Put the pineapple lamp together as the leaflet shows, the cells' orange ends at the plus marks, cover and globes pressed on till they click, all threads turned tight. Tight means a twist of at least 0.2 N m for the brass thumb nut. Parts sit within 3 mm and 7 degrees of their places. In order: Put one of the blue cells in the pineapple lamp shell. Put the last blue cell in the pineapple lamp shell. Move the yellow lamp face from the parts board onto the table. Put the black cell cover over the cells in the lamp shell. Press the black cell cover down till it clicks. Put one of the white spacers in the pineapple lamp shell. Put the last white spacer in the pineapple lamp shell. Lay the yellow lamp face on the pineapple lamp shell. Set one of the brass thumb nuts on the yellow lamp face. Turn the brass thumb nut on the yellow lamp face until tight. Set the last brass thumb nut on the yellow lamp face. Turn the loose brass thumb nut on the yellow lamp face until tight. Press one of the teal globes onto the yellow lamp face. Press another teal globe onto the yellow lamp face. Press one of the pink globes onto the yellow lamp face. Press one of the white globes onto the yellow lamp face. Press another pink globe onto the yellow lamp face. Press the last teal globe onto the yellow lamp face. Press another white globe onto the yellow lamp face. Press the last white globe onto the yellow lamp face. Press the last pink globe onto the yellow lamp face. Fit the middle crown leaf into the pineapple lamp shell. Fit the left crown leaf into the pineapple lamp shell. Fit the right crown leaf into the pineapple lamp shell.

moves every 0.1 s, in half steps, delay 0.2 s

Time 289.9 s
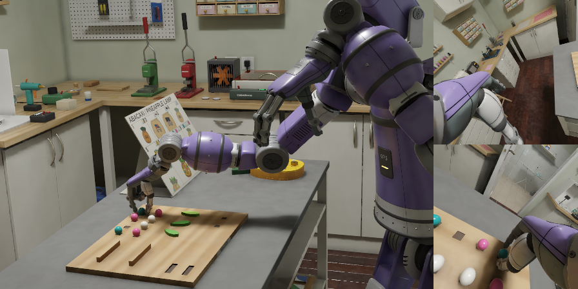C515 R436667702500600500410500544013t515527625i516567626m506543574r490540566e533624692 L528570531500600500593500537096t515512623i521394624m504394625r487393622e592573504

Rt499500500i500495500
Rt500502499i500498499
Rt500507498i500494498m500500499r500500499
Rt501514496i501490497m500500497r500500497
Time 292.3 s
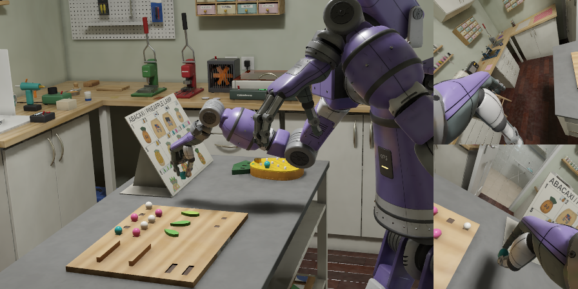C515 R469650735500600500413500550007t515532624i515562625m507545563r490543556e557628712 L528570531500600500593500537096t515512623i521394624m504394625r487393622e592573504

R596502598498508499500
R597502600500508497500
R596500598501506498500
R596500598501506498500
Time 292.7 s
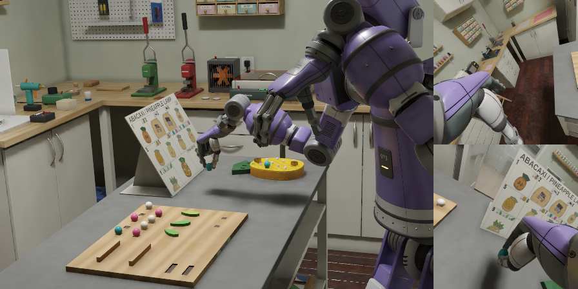C515 R489650755499600499416500554007t515532624i515562625m507545563r490543556e573628717 L528570531500600500593500537096t515512623i521394624m504394625r487393622e592573504

R597500600500506500500
R597502597500506500500
R597502597501506498500
R597500597501508498500
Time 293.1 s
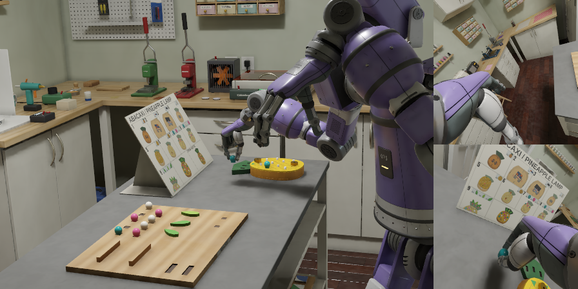C515 R509650775500600499418500557007t515532624i515562625m507545563r490543556e584626720 L528570531500600500593500537096t515512623i521394624m504394625r487393622e592573504

R596500598501508498500
R592504593500506500500
R587508589500506500500
R581516582
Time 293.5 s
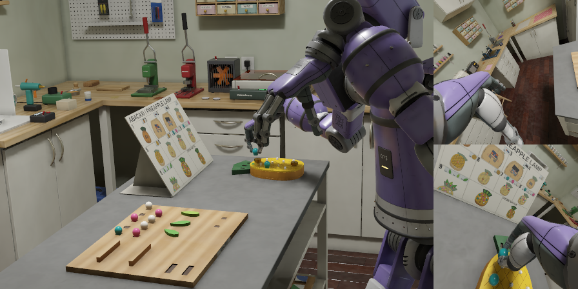C515 R529650795500600499421500561007t515532624i515562625m507545563r490543556e591621725 L528570531500600500593500537096t515512623i521394624m504394625r487393622e592573504

R570522570503506500500
R550532550
R528536529
R510524513
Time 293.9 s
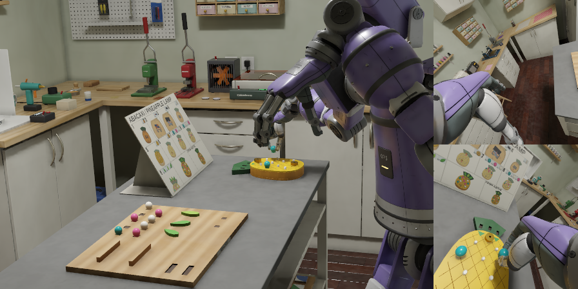C515 R545654811499600499423500564007t515532624i515562625m507545563r490543556e593614730 L528570531500600500593500537096t515512623i521394624m504394625r487393622e592573504

hold
hold
R501500498
R501502498
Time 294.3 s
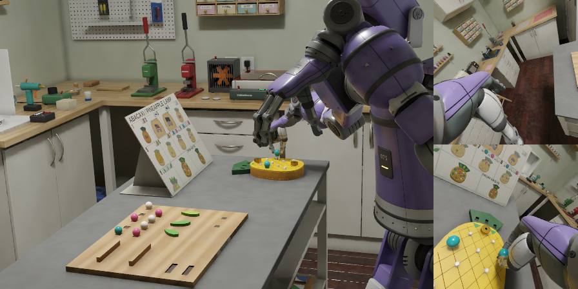C515 R547658814500600500423500564007t515532624i515562625m507545563r490543556e592613731 L528570531500600500593500537096t515512623i521394624m504394625r487393622e592573504

R500504500503500500500
R500508500504500501500
R500510500
R500510500
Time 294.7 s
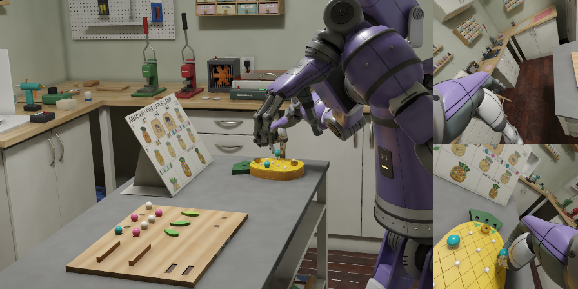C515 R547658814500600501423499564007t515532624i515562625m507545563r490543556e593613731 L528570531500600500593500537096t515512623i521394624m504394625r487393622e592573504

R500508500
R500508500
R500510500
R500510500
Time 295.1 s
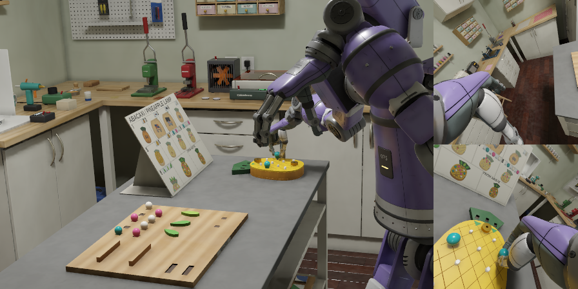C515 R547660814499600502423498564007t515532624i515562625m507545563r490543556e593614730 L528570531500600500593500537096t515512623i521394624m504394625r487393622e592573504

hold
R500500500
hold
hold
hold
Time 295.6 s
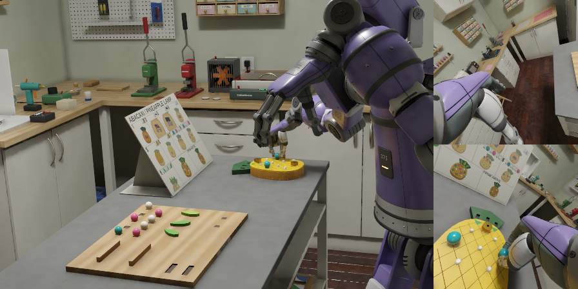C515 R547661814499600502423498564007t515532624i515562625m507545563r490543556e592614730 L528570531500600500593500537096t515512623i521394624m504394625r487393622e592573504

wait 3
R500502500t502522492i504478491r500500501
Rt504534484i507467483m500500501
R500504500t504536483i507465482
R500508500m500501500
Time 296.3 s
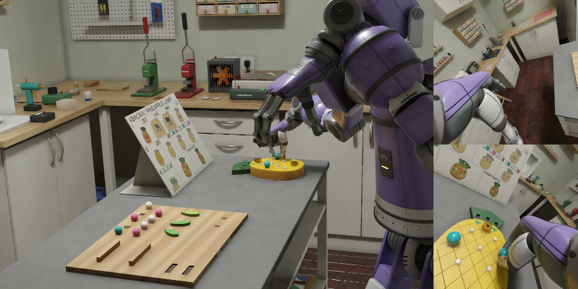C515 R547661814499600502423498564006t515532624i515562625m507545563r490543556e592614730 L528570531500600500593500537096t515512623i521394624m504394625r487393622e592573504

R500514500r500500499
R500518500m500500499
R503522500
R503524500
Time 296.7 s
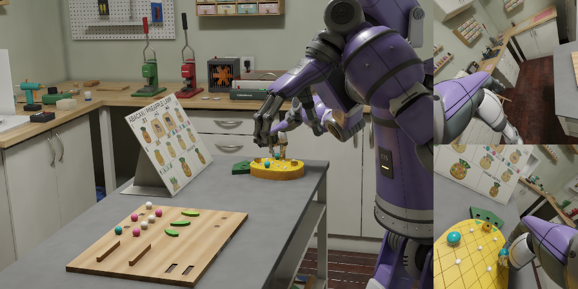C515 R547661814499600502423498564006t514533624i516562625m507545563r490543556e592614730 L528570531500600500593500537096t515512623i521394624m504394625r487393622e592573504

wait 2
R502514501t502519493i503481493
R502508501t500499500i500499500
R502502501i500501500
R503498500t500499500i500502500
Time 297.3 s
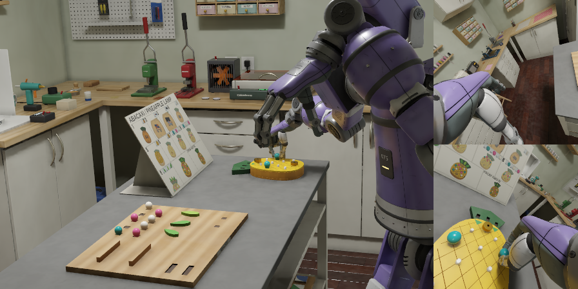C515 R547662814499600503423498564006t514532624i516562625m507545563r490543556e592614730 L528571531500600500593500537096t515512623i521394624m504394625r487393622e592573504

R503494500t500499500i500502500
R500490500t500498500i500502500
R500474500t500493500i500507500m500499504r500499504
R495460493t501494500m500499506r500499505
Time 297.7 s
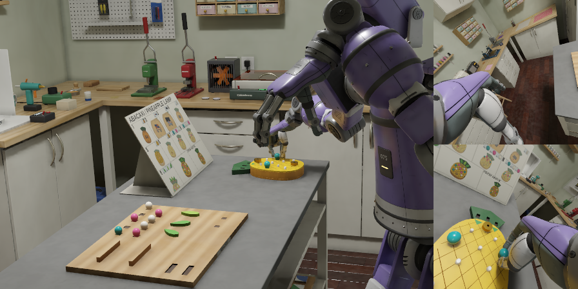C515 R547661814499600502423498564010t514530624i515565625m507545563r490543556e592614730 L528570531500600500593500537096t515512623i521394624m504394625r487393622e592573504

R477454471500496500500i500503500m500500506r500499505
R452460444500492500500m500500506r500499505
R431472420500490500500m499500505r500499505
R419484406498488499500m499500504r500499504
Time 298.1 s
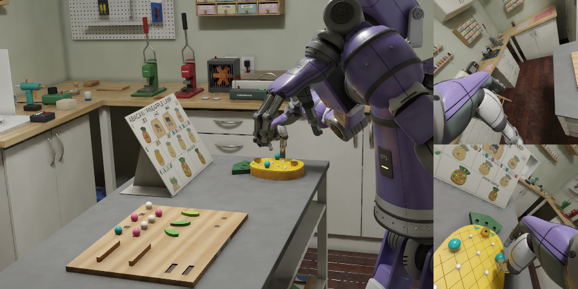C515 R546655813499600502423498564018t514524624i515571625m507544567r490542560e594614730 L528570531500600500593500537096t515512623i521394624m504394625r487393622e592573504

R412494395497486500500
R409498393497486500500m500500501
R409500390497486500500
R407500391499486502500
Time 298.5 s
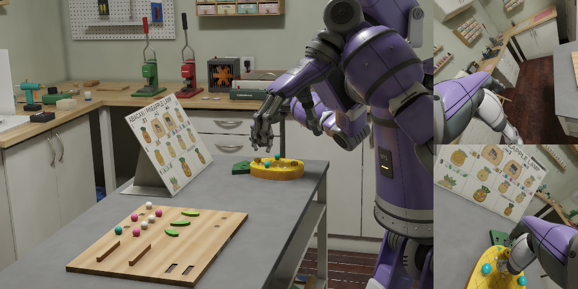C515 R530650793500600502418499557018t515523624i515570625m506544573r490540566e595621724 L528570531500600500593500537096t515512623i521394624m504394625r487393622e592573504

R407502391497486500500
R407500391497486500500e456522481
R407498391497484500500
R407500391499486502500
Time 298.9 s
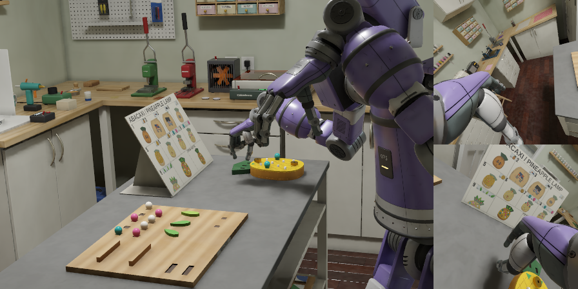C515 R511650771500600502413499549018t515523624i515570625m506544574r490540566e590626720 L528570531500600499593500537096t515512623i521394624m504394625r487393622e592573504

R411500394500486500500
R407500391500486500500
R409500393497486500500
R407500391497486500500
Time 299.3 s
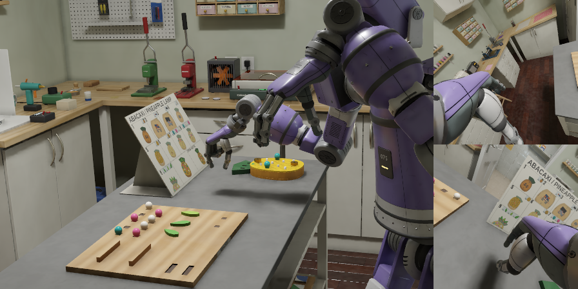C515 R492650749500600501408499540018t515523624i515570625m506544574r490540566e579629716 L528570531500600499593500537096t515512623i521394624m504394625r487393622e592573504

R411498394499486502500
R409500393499486502500
R412504395500486500500
R416510400500486500500
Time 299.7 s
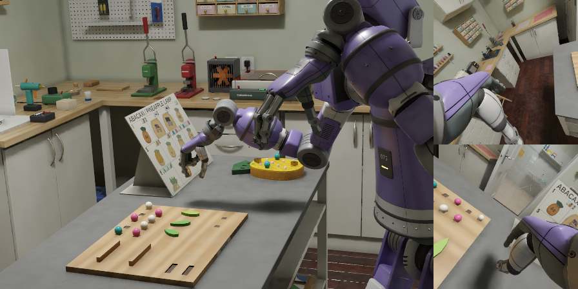C515 R473650727500600500405500531018t515523624i515570625m506544574r490540566e565630713 L528570531500600499593500537096t515512623i521394624m504394625r487393622e592573504

R425522411499488502500
R435534424499490502500
R458542449499494502500
R478542473499496502500
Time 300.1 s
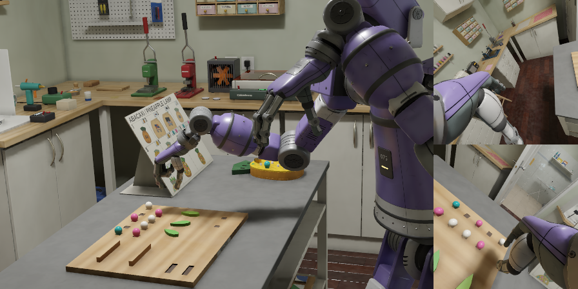C515 R455652706500600501402500522018t515523624i515570625m506544574r490540566e549628706 L528570531500600499593500537096t515512623i521394624m504394625r487393622e592573504

R493532489
hold
hold
hold
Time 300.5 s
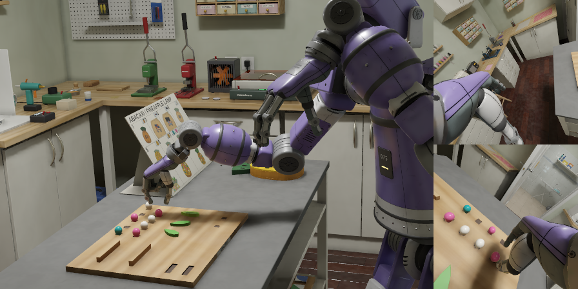C515 R449660699500600500402500518018t515523624i515570625m506544574r490540566e545629701 L528570531500600500593500537096t515512623i521394624m504394625r487393622e592573504

R498514496
R498528493
R498534493
R500532497
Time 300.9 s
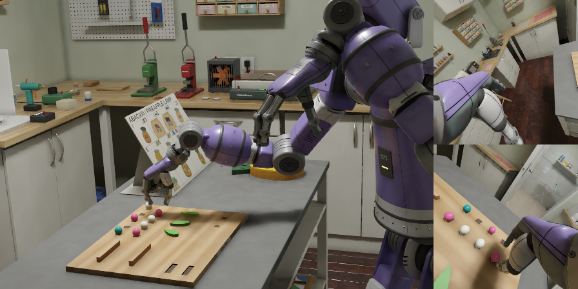C515 R449661699500600500402500518018t515523624i515570625m506544574r490540566e546629700 L528570531500600500593500537096t515512623i521394624m504394625r487393622e592573504

R500520500
hold
R500502500
hold
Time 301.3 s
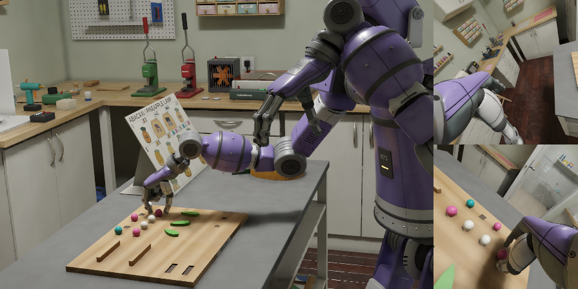C515 R449667698500600500402500518018t515523624i515570625m506544574r490540566e546631699 L528570531500600500593500537096t515512623i521394624m504394625r487393622e592573504

hold
hold
Rt500505500i499496500
hold
Ri500495500
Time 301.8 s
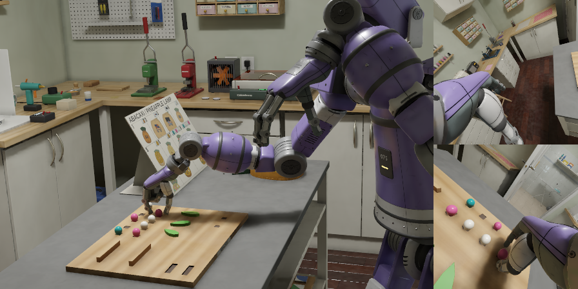C515 R449667698500600500402500518018t515523624i515570625m506544574r490540566e547631699 L528570531500600500593500537096t515512623i521394624m504394625r487393622e592573504

Rt500504500i500495500
Ri500495500
Rt500504500i500495500
Rt500499500
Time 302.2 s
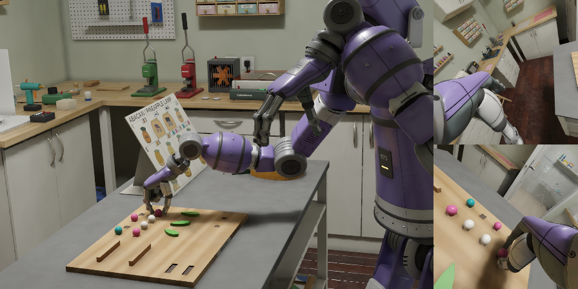C515 R449667698500600500402500518010t515529624i515564626m506544574r490540566e547631699 L528570531500600500593500537096t515512623i521394624m504394625r487393622e592573504

Rt501504499i501495498
Rt501510497i502490497m500500497r500500497
Rt501515496i502488496
Rm500500497r500500497
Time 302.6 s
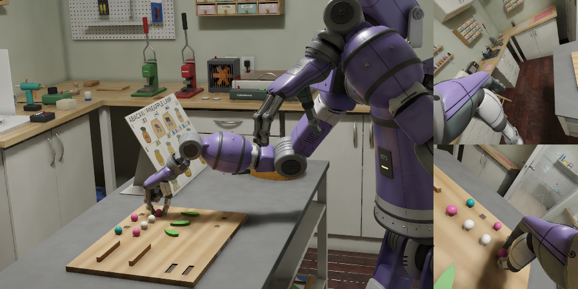C515 R449667698500600500402500518009t515529625i515562626m506544574r490540566e547631699 L528570531500600500593500537096t515512623i521394624m504394625r487393622e592573504

Rt501514496i502488496m500500497r500500497
Rm500500497
Rm500500497r500500497
hold
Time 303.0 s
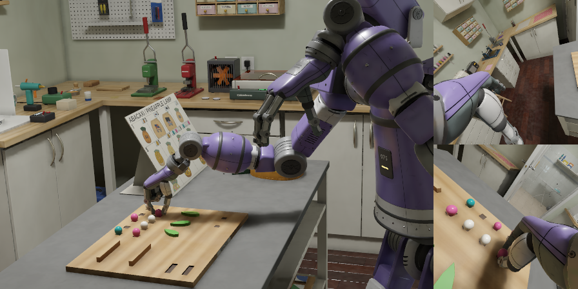C515 R449667698500600500402500518007t515531624i516561625m506544569r490540561e547631699 L528570531500600500593500537096t515512623i521394624m504394625r487393622e592573504

R500488500i501487496m500500497r500501497
R500468500
R507444511m500500497r500501498
R522428527
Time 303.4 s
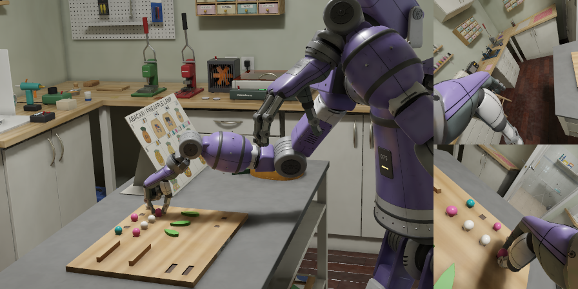C515 R449666698500600500402500518007t515531624i515561625m506544566r490541558e546631699 L528570531500600500593500537096t515512623i521394624m504394625r487393622e592573504

R543430552m500501498r500501499
R562452577e545494546
R577474593e564498548
R582488603e572500547
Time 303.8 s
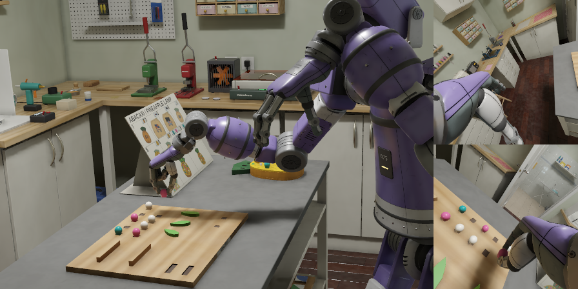C515 R455652705499600500402499518007t515531624i515561625m506545563r490542556e548628705 L528570531500600500593500537096t515512623i521394624m504394625r487393622e592573504

R587496607
R587500607
R585500608
R585502608
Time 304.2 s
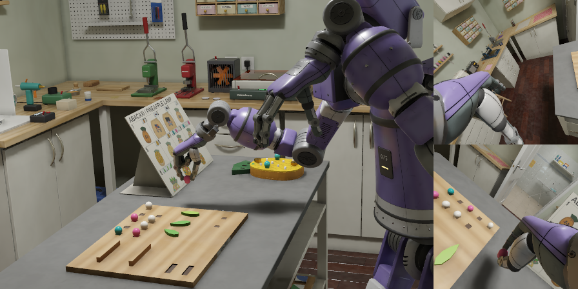C515 R472650726499600500402499518007t515531624i515561625m506545563r490542556e563628714 L528570531500600500593500537096t515512623i521394624m504394625r487393622e592573504

R587502607500500497500
R588500608
R587500607
R587500609
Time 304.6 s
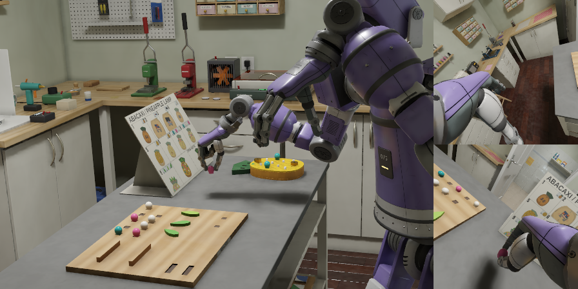C515 R490650748500600500402500518007t515531624i515561625m506545563r490542556e578627720 L528570531500600500593500537096t515512623i521394624m504394625r487393622e592573504

R587500609
R584500604
R584502604
R582504600
